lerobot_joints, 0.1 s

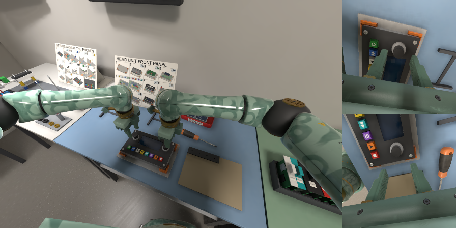R joints 84 6 -91 92 112 -107 46, 415 39 127, 1 0 -100, 96 -27 1, 44. L joints 86 46 -97 103 107 -93 -19, 464 221 98, 1 0 -100, 96 -28 1, 44. Torso joints 356. Base. Camera 140 8 573, 69 7 -72, 10 -100 0
{"right_j1.pos": 84.2, "right_j2.pos": 6.1, "right_j3.pos": -91.1, "right_j4.pos": 91.7, "right_j5.pos": 111.8, "right_j6.pos": -106.9, "right_j7.pos": 45.5, "right_grip.pos": 40, "left_j1.pos": 86.0, "left_j2.pos": 45.9, "left_j3.pos": -96.7, "left_j4.pos": 103.1, "left_j5.pos": 107.4, "left_j6.pos": -93.2, "left_j7.pos": -19.4, "left_grip.pos": 40, "t1.pos": 356.1, "forward.pos": 0.0, "left.pos": 0.0, "turn_left.pos": 0.0}

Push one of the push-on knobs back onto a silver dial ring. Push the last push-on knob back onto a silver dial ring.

{"right_j1.pos": 87.3, "right_j2.pos": 11.7, "right_j3.pos": -91.0, "right_j4.pos": 99.2, "right_j5.pos": 115.8, "right_j6.pos": -108.1, "right_j7.pos": 47.9, "right_grip.pos": 40, "left_j1.pos": 89.6, "left_j2.pos": 49.6, "left_j3.pos": -95.4, "left_j4.pos": 103.0, "left_j5.pos": 112.8, "left_j6.pos": -96.9, "left_j7.pos": -22.6, "left_grip.pos": 40, "t1.pos": 356.0, "forward.pos": 0.0, "left.pos": 0.1, "turn_left.pos": 0.0}
